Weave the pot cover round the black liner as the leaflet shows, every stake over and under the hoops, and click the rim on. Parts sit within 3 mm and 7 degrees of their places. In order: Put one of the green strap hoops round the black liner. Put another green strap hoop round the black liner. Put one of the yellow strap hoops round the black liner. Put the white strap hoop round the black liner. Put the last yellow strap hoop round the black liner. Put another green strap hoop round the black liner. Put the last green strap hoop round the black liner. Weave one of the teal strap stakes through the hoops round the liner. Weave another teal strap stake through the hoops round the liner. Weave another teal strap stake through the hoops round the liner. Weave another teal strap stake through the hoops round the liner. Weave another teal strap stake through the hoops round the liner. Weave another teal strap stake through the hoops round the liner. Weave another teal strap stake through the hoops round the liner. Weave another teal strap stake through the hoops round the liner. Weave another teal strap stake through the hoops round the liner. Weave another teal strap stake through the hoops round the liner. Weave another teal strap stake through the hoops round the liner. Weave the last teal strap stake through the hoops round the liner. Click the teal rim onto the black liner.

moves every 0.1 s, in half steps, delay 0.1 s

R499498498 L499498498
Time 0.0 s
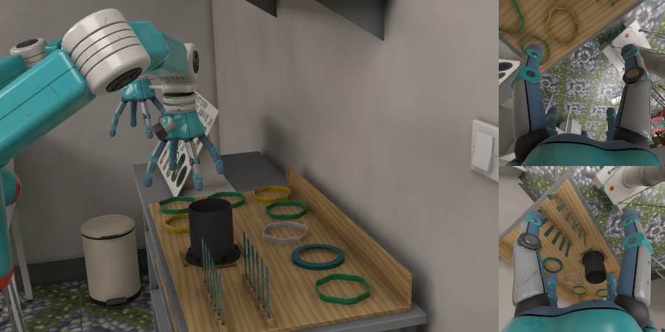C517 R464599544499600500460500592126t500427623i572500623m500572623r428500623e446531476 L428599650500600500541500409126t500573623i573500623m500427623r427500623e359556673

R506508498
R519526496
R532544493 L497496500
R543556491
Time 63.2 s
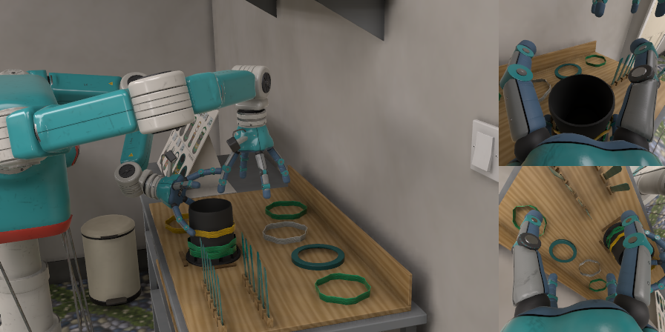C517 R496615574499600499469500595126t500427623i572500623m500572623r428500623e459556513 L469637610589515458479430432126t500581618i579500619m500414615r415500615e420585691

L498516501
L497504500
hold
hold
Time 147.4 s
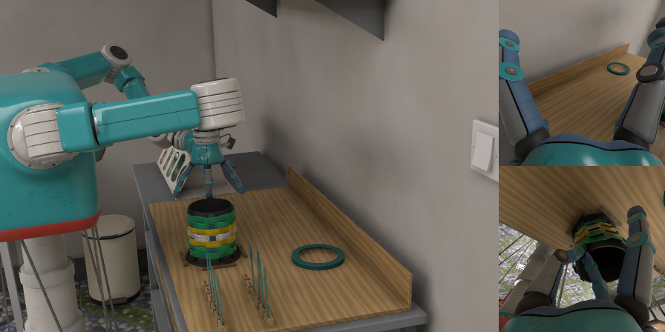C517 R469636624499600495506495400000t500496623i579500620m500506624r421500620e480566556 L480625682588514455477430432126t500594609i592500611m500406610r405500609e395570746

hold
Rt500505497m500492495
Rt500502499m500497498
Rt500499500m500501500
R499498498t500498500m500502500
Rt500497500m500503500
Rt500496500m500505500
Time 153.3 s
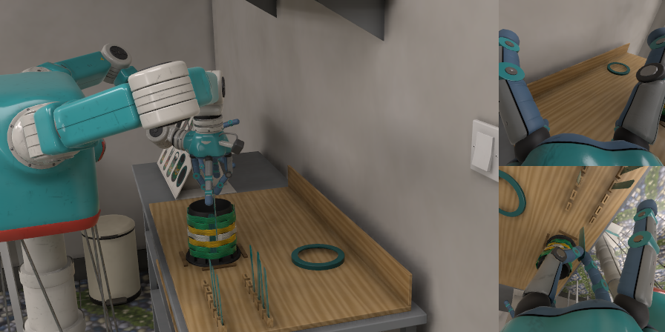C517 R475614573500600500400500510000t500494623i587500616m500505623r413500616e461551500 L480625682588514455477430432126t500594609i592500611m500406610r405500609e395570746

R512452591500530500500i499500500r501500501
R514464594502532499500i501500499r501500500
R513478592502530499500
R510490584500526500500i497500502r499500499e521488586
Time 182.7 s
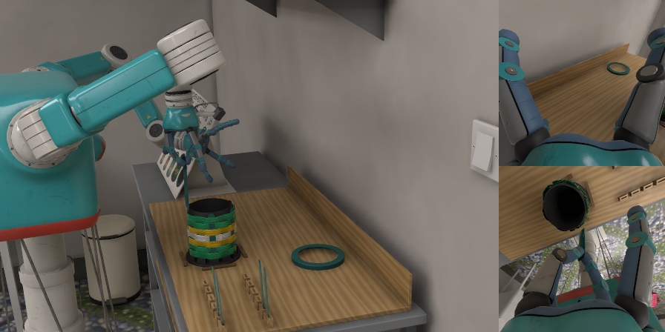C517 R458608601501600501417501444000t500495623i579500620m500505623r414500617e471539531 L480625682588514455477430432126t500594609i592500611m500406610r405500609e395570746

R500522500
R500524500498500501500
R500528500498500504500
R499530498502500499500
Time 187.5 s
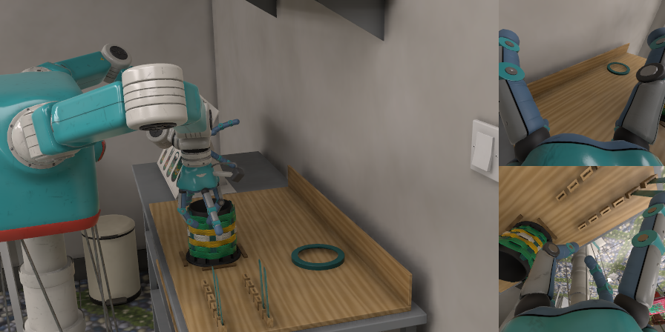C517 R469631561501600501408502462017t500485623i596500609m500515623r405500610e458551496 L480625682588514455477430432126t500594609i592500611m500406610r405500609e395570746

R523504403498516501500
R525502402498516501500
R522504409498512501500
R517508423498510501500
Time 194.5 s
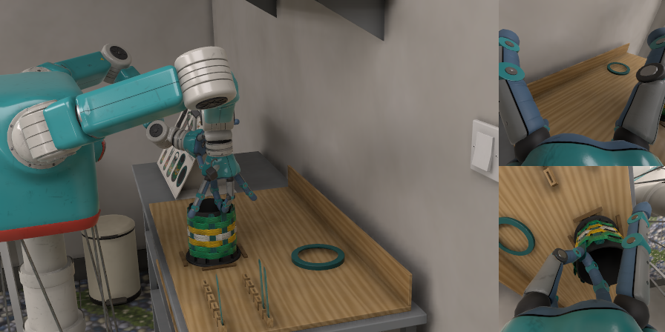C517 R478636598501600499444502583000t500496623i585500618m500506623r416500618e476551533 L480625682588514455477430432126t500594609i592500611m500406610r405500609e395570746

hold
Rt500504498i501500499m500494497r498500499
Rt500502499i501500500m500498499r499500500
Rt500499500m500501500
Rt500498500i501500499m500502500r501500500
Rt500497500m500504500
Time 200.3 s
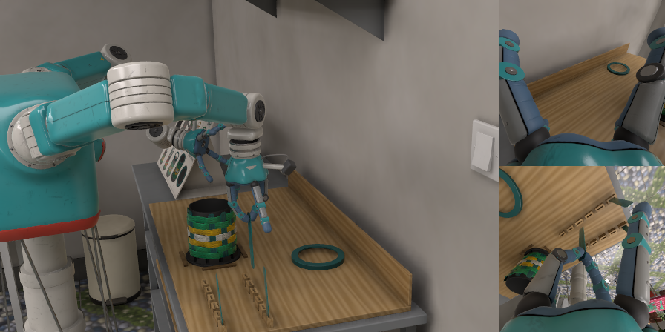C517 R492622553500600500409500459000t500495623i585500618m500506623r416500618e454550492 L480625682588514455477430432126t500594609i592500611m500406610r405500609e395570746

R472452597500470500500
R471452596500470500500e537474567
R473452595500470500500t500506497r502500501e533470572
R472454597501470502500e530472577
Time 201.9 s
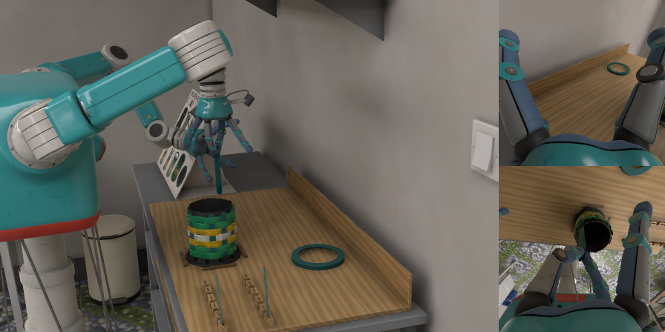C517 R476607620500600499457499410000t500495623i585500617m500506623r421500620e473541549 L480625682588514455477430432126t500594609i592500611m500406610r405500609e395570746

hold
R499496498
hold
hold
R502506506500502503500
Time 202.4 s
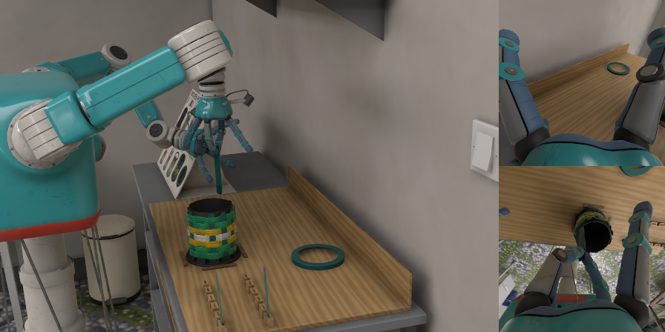C517 R476607620500600500457500410000t500495623i585500617m500506623r421500620e473541549 L480625682588514455477430432126t500594609i592500611m500406610r405500609e395570746

R508516511499502506500
R506522508
R500524503498500501500
R497526500496500501500
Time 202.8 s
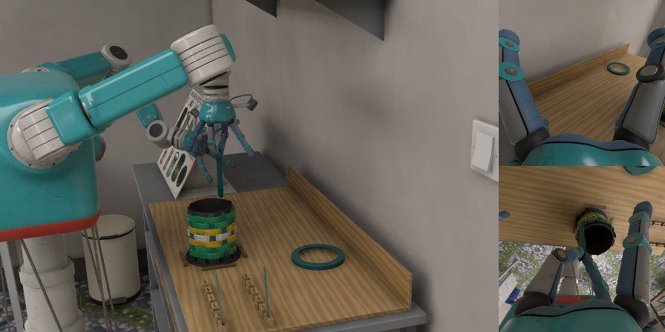C517 R477611622498600500456499410000t500495623i585500617m500506623r421500620e474543551 L480625682588514455477430432126t500594609i592500611m500406610r405500609e395570746

R500526500
R500530500502500499500
R499530498504500499500
R497530500500500500500
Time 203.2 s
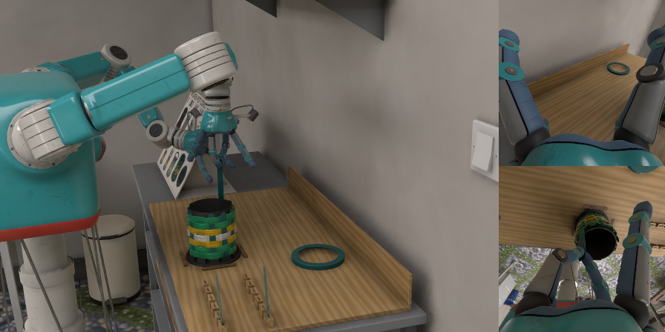C517 R477617622497600498456497410000t500495623i585500617m500506623r421500620e476547553 L480625682588514455477430432126t500594609i592500611m500406610r405500609e395570746

R497530500496500501500
R498530501500500500500
R499530498506500498500
R498530497502500499500m500493497
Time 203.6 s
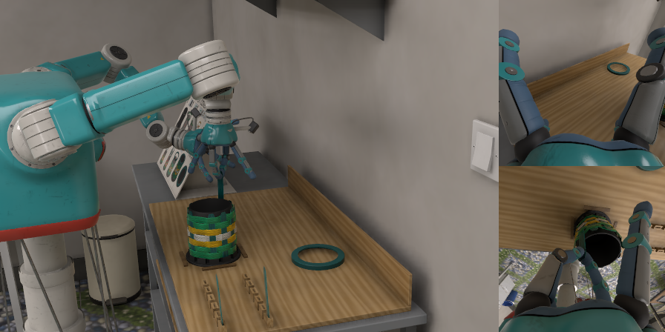C517 R477625622497600498456497410000t500495623i585500617m500506623r421500620e477550554 L480625682588514455477430432126t500594609i592500611m500406610r405500609e395570746

R499528498496500501500
R498530501498500501500
R498530501504500499500
R499522498
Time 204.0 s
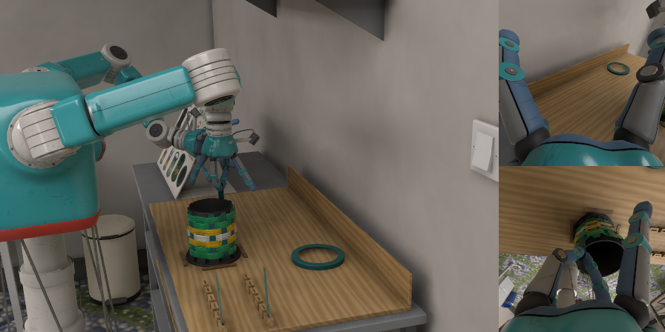C517 R477632622497600498456497410000t500496623i585500617m500506623r421500620e478554555 L480625682588514455477430432126t500594609i592500611m500406610r405500609e395570746

R499514498
R497508500
hold
R499498498
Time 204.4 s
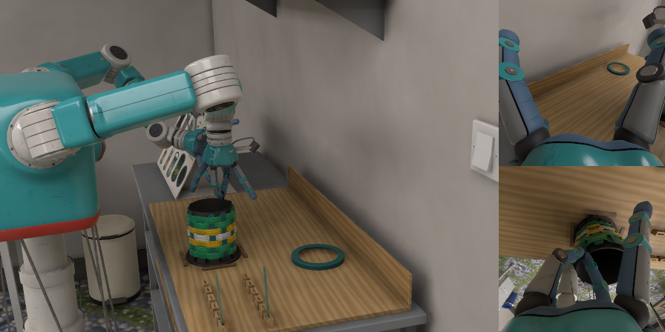C517 R477636622497600500456498410000t500495623i585500617m500506623r421500620e478557555 L480625682588514455477430432126t500594609i592500611m500406610r405500609e395570746

hold
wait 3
R499498498
hold
hold
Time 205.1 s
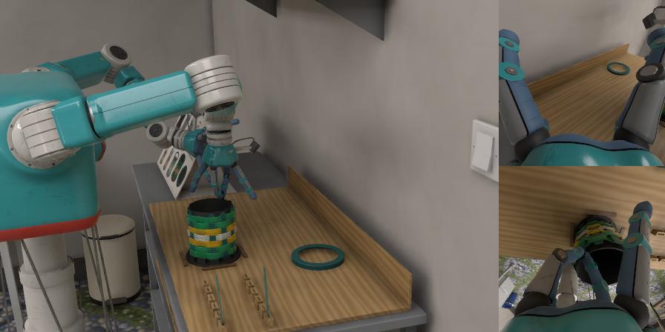C517 R477636622497600500456498410000t500495623i585500617m500506623r421500620e478557554 L480625682588514455477430432126t500594609i592500611m500406610r405500609e395570746

hold
Rt500503498i501500500m500496498
Rt500501500m500499500
Rt500498500m500502500
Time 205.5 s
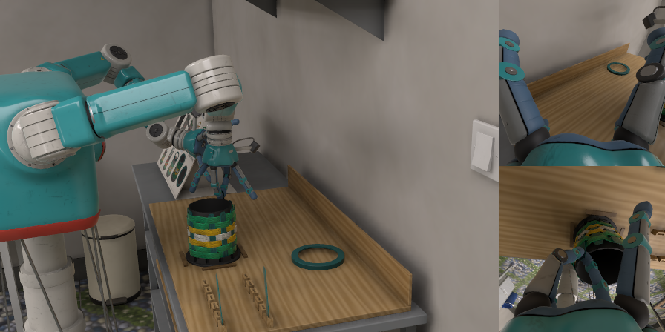C517 R477636622497600500456498410000t500495623i585500617m500506623r421500620e478557554 L480625682588514455477430432126t500594609i592500611m500406610r405500609e395570746

Rt500497500m500503500
Rt500496499i499500501m500505500
Rt500492499i503500498m500509500r495500497
Rt500493500i506500495m500511501r489500493
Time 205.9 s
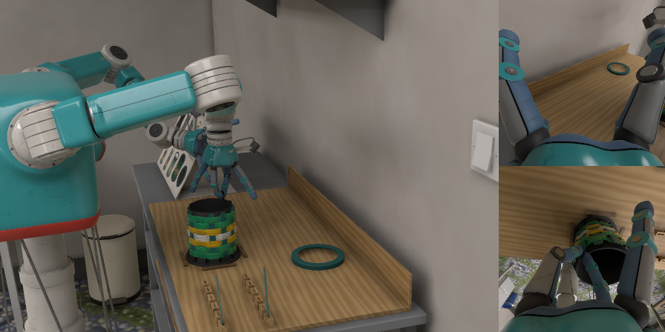C517 R477636622497600500456498410002t500492623i586500617m500507623r421500620e478557554 L480625682588514455477430432126t500594609i592500611m500406610r405500609e395570746

Ri508500494m500512501r489500493
Rm500511501r489500492
Ri506500495m500507501r492500494
Rm500500501r494500495
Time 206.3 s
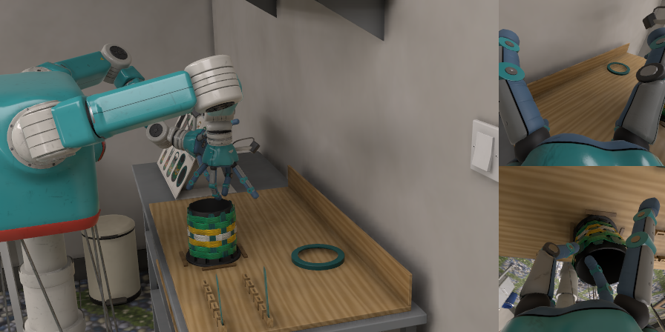C517 R477636622497600499456498410019t500485623i591500613m500517623r410500614e478557554 L480625682588514455477430432126t500594609i592500611m500406610r405500609e395570746

Ri503500497m500497500
Ri503500497m500496500
Rr499500499
hold
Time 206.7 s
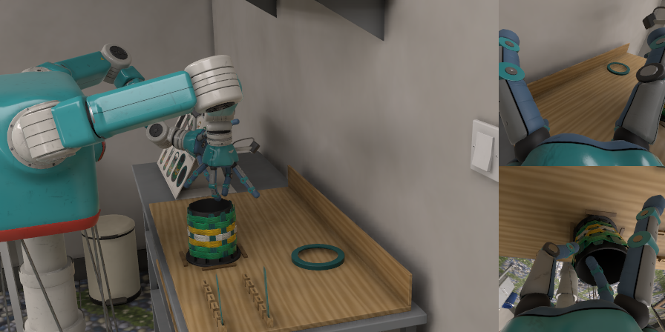C517 R477636622497600500456498410018t500485623i592500612m500517623r405500609e478557554 L480625682588514455477430432126t500594609i592500611m500406610r405500609e395570746

R499486498
R498464497e493472498
R498458477499506498500e493466478
R498472444499514498500
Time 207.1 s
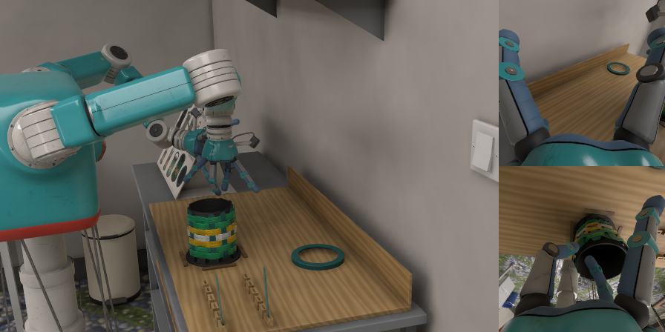C517 R477631621498600500455499411017t500485623i592500612m500516623r404500609e478554554 L480625682588514455477430432126t500594609i592500611m500406610r405500609e395570746

R500488416500520500500
R501498400500524500500
R500502396500526500500
R499502394500528500500
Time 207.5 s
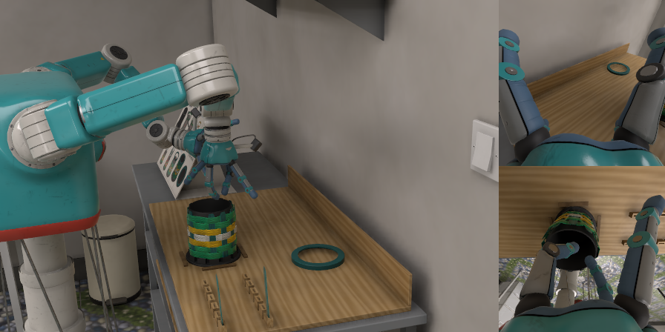C517 R477630600498600500440499420017t500485623i592500612m500516623r404500609e476550532 L480625682588514455477430432126t500594609i592500611m500406610r405500609e395570746

R499502394500528500500
R502502394499526498500e463490406
R502500394499526498500
R500500396499526498500
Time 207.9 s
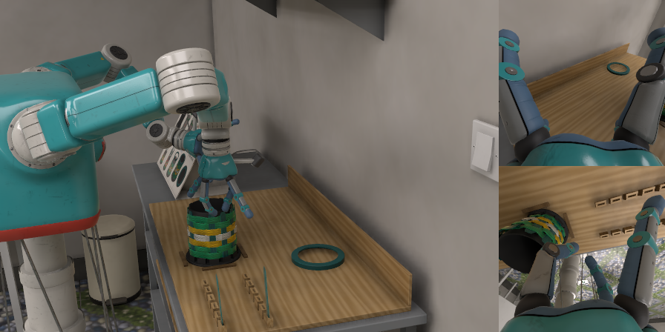C517 R477631579499600500426499433017t500485623i592500612m500516623r404500609e470548515 L480625682588514455477430432126t500594609i592500611m500406610r405500609e395570746

R499502394500526500500
R500502396500526500500
R500502396498526501500
R500502396497526500500
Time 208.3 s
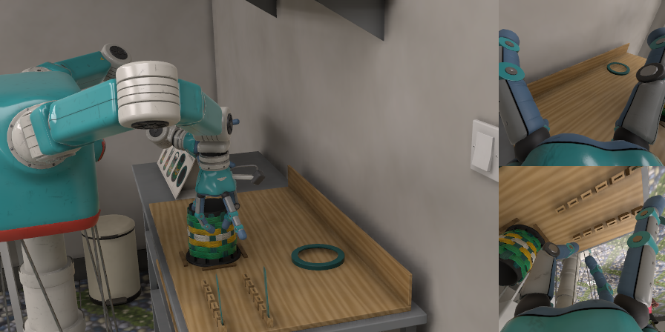C517 R476631556499600501414500449017t500485623i592500612m500516623r404500609e456550495 L480625682588514455477430432126t500594609i592500611m500406610r405500609e395570746

R500502396499526498500
R500500393500528500500
R501502400500526500500
R500504416499522498500
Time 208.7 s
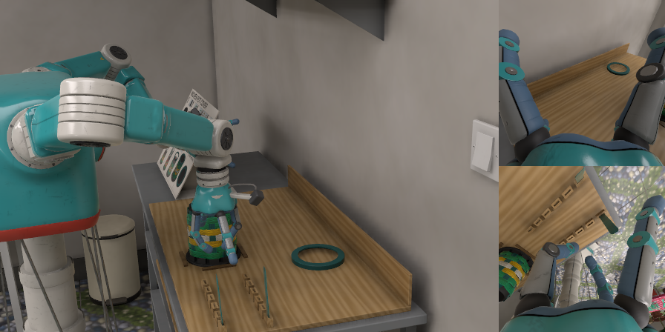C517 R476632532499600501405500468017t500485623i592500612m500516623r404500609e438552480 L480625682588514455477430432126t500594609i592500611m500406610r405500609e395570746

R499514438499516498500
R501526467
R501536487498502501500
R500538497
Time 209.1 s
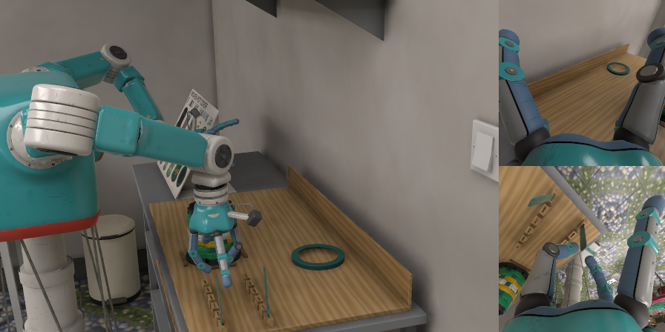C517 R476637521500600500403500477017t500485623i592500612m500516623r404500609e428554475 L479625682588514455477430432126t500594609i592500611m500406610r405500609e395570746

R500528500
hold
R499500498
hold
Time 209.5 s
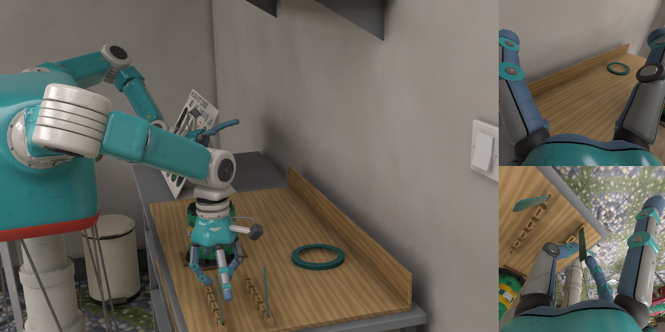C517 R476642521500600500403500477017t500485623i592500612m500516623r404500609e431554476 L480625682588514455477430432126t500594609i592500611m500406610r405500609e395570746

hold
Rt500505500m500495500
hold
Rt500505500m500495500
Rt500505500m500495500
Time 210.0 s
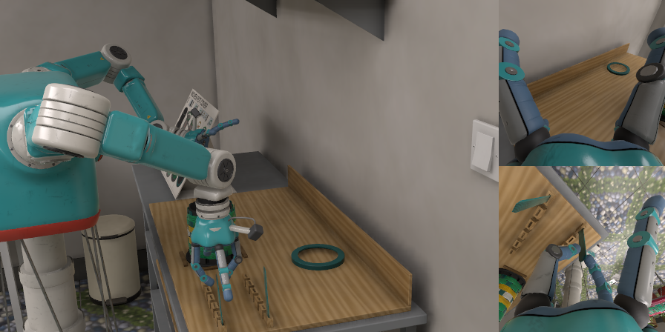C517 R476642521500600500403500477010t500489623i592500612m500512623r404500609e431554476 L480625682588514455477430432126t500594609i592500611m500406610r405500609e395570746

Rt500505500m500495500
Rt500505500m500495500
Rt500505500m500494500
Rt500501499m500498499
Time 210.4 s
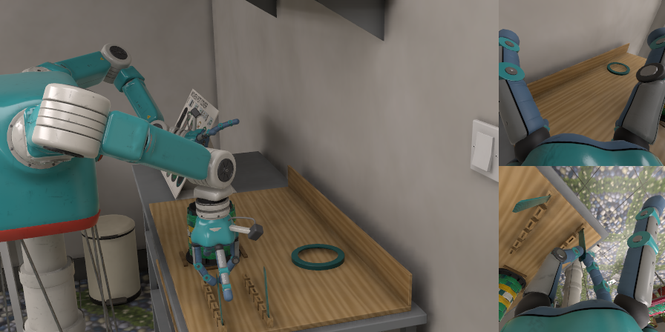C517 R476642521500600500403500477000t500494623i592500612m500508624r404500609e431554476 L480625682588514455477430432126t500594609i592500611m500406610r405500609e395570746

R498484501t500504497i503500498m500493496r502500502
R497462500t500506496i499500500m500491494r505500504
R497444512500492500500i497500502
R492438536500480500500i495500504r505500504
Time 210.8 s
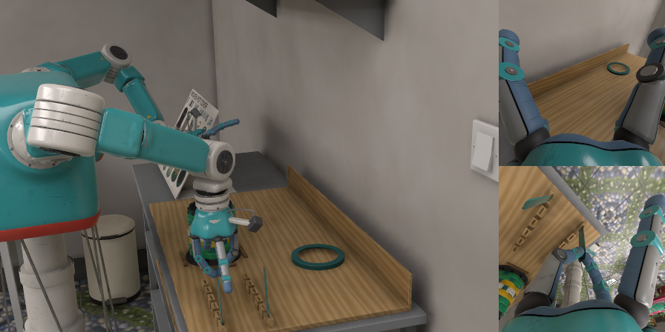C517 R476637521500600500403500477000t500495623i592500612m500506623r407500611e429554475 L480625682588514455477430432126t500594609i592500611m500406610r405500609e395570746

R489442563500464500500i495500504r505500504
R486450585500450500500i494500504r505500504
R484456596500442500500r506500504e562482537
R485456601500442500500i496500502r506500504e568472549
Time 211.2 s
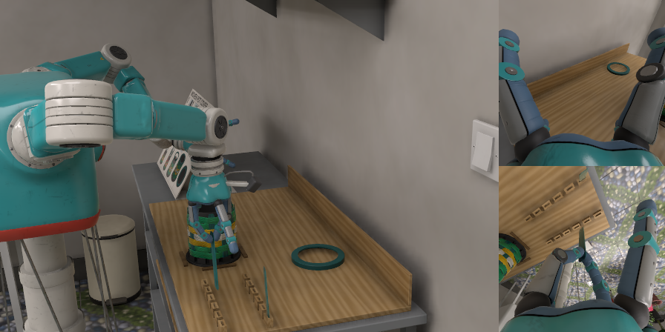C517 R474624539500600500418500443000t500495623i585500617m500506623r413500616e437551480 L480625682588514455477430432126t500594609i592500611m500406610r405500609e395570746

R484456599500442500500i496500502r505500503
R482458597500442500500i495500503r505500503
R484458599500442500500
R484458599500442500500
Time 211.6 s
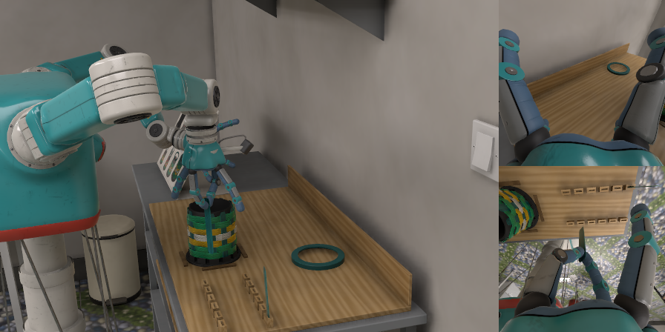C517 R471616559500600500446500416000t500495623i581500619m500506623r418500619e449546490 L480625682588514455477430432126t500594609i592500611m500406610r405500609e395570746

R484458599501442502500e553468582
R484458599501442502500r502500501e547468587
R482464600500442500500e543474592
R483474602500442500500e540484598
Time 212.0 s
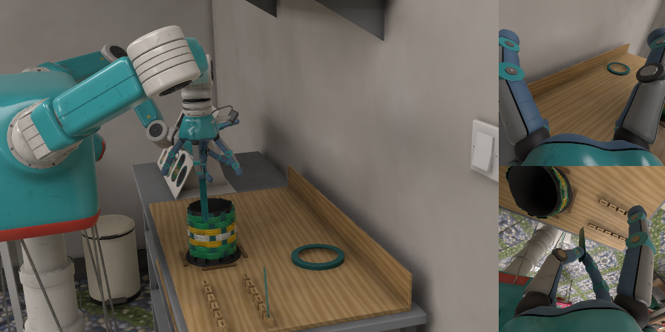C517 R468607581500600499488499401000t500495623i580500620m500506623r420500620e461539508 L480625682588514455477430432126t500594609i592500611m500406610r405500609e395570746

R483482605502442499500e535490601
R483490605502442499500e530498605
R483496602500444500500e524504604
R484498599500446500500e516508600
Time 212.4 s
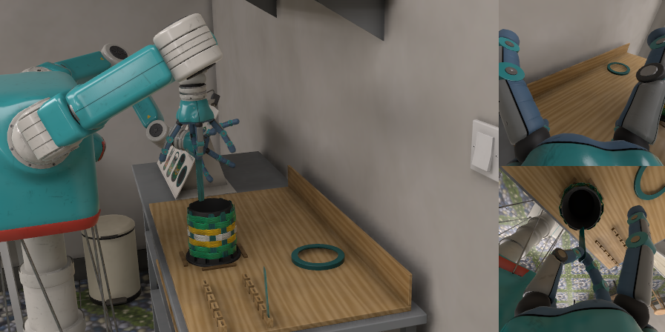C517 R465605604500600499532499405000t500495623i580500620m500506623r421500620e470537531 L480625682588514455477430432126t500594609i592500611m500406610r405500609e395570746

R487502577503458500500
R492512543503476500500
R496514518502490499500
hold
